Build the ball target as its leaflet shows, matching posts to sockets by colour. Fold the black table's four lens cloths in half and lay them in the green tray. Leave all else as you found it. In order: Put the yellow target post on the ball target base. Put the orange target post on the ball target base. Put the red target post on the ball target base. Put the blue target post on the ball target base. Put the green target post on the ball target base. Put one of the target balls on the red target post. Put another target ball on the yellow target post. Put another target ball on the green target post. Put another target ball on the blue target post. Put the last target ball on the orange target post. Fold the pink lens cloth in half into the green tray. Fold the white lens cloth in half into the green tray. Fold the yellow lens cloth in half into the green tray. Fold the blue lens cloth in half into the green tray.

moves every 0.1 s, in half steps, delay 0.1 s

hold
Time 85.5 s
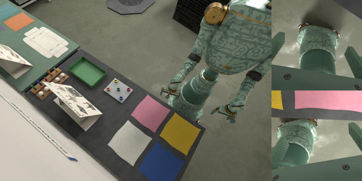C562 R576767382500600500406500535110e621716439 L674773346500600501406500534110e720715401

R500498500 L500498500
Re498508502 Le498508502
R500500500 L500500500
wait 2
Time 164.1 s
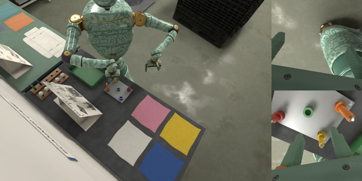C562 R462771418503600499400503493046e386704423 L551787460500600501402500483110e590720519

R392500513503508505500
R392502513504510503500
R392502513502510502500
R390500513502508502500
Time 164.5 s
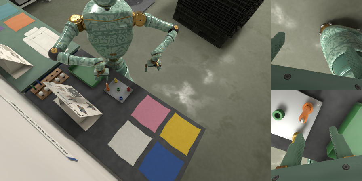C562 R439771420502600500400502499046e365702428 L551787460500600501402500483110e590720519

R392500513502508502500
R392500515502510502500
R393500518500512502500
R395500522500512502500
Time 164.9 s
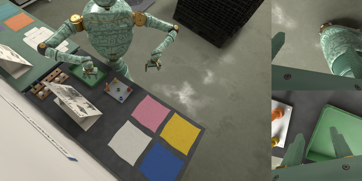C562 R417771423501600499400501506046e345701441 L551787460500600501402500483110e590719519

R396502526502514502500
R397502531502518502500
R397500533502520502500
R396500534502518500500
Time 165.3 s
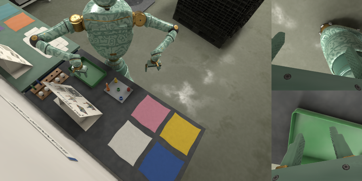C562 R395771428501600499401501517046e329701460 L551787460500600501402500483110e590720519

R396500534502518500500
R396500534500518502500
R397500529500520502500
R399500521502518502500
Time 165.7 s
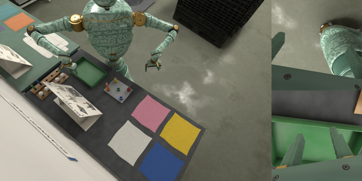C562 R374771435501600499405501530046e319699484 L551787460500600501402500483110e590720519

R397502506502516500500
R397502494500514500500
R398500482500512502500e497502540
R397500476500512502500e500506524
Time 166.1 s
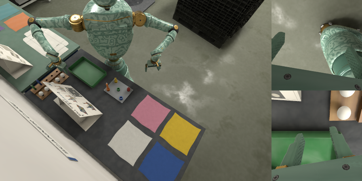C562 R355771436501600500408501539046e318698496 L551787460500600501402500483110e590720519

R397500472500512502500e500504512
R395500471500512502500e500502502
R396498469500510502500
R397500472500510502500
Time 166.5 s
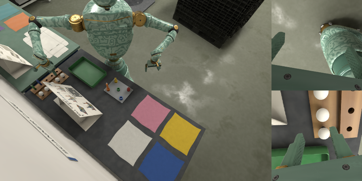C562 R333771431501600500412501547046e318699500 L551787460500600501402500483110e590720519

R397500472500512502500
R398500470500512502500
R406498471500510502500
R417500475500508502500
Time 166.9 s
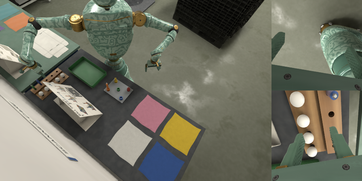C562 R311771425501600500416501554046e318699495 L551787460500600501402500483110e590720519

R440506483500506502500
R465512490500504502500
R485508493
hold
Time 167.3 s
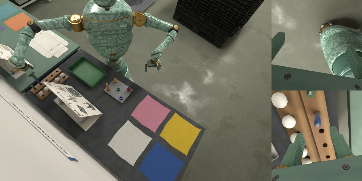C562 R298773421501600500419501558046e319699488 L551787460500600501402500483110e590720519

hold
hold
R500500500
hold
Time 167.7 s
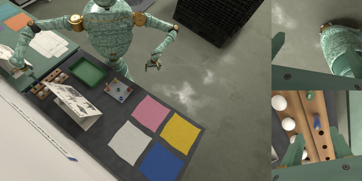C562 R298773421500600500419500558046e319699488 L551787460500600501402500483110e590720519

R502502502
hold
hold
hold
R500514500
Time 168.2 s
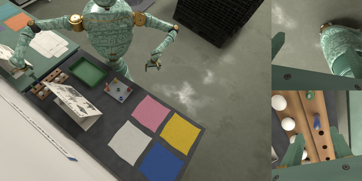C562 R298773421500600500419500558046e319699488 L551787460500600501402500483110e590720519

R500532500
R500548502
R500556502498500502500
R498556502
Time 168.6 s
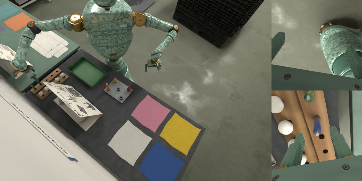C562 R298781421500600500419500558046e319700486 L551787460500600501402500483110e590720519

R498550502
R500538502
R500526500
R500512500
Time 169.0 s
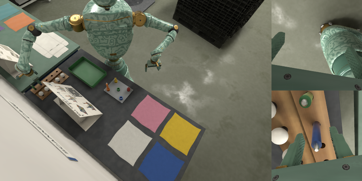C562 R298791421500600499419500558046e320701482 L551787460500600501402500483110e590720519

R500504502
hold
R500500500500502500460
R500498500500502500460
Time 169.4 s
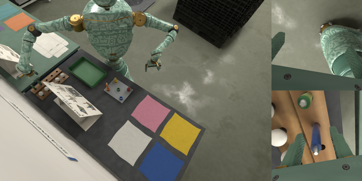C562 R298792421500600499419500558041e320701481 L551787460500600501402500483110e590720519

R500498500500500500474
hold
hold
hold
R502474500
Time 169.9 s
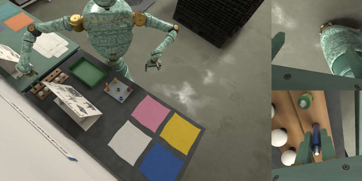C562 R298792421500600499419500559015e320701481 L551787460500600501402500483110e590720519

R502446500
R506422503
R517416505502498498500
R539430511502496498500e493498541 Le500500500
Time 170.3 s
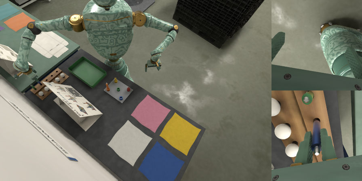C562 R299780422499600499419500559015e319699488 L551787460500600501402500483110e590720519

R562454517502492498500e494504544
R583476525502490498500
R598488532502488498500
R604494533500488498500
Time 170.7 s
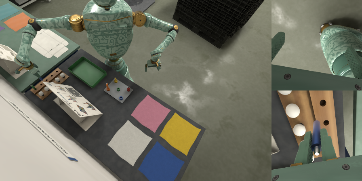C562 R310771425499600500416500555015e318699495 L551787460500600501402500483110e590720518

R606496535500488498500
R606496535502488498500e499502518
R606496533502488498500
R606496533500488498500
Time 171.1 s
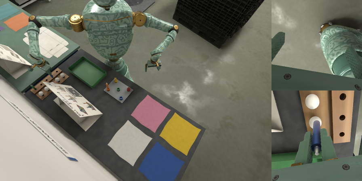C562 R334770432499600500411499546015e318699501 L551787460500600501402500483110e590720519

R606496533501488496500
R605496527501488496500
R604496518502488498500
R604498500502484498500
